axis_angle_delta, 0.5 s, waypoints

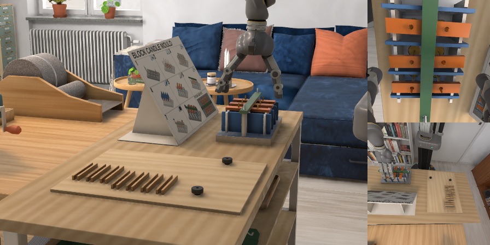R 523 -218 916, 4 1 -100, 99 15 4, 141, tips 0 -82 179, 30 96 176, 0 82 180, -30 95 176. Camera -26 1428 1264, 41 -87 -26, -90 -43 -1

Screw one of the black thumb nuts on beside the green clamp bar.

position: -0.1 0.9 1.1; rotation: 0.00 0.00 1.00 1.0; gripper: 14.3; thumb: 0.0 -0.1 -0.4; index: 0.0 -1.6 0.2; middle: 0.0 -0.2 -0.2; ring: 0.0 -1.6 0.2
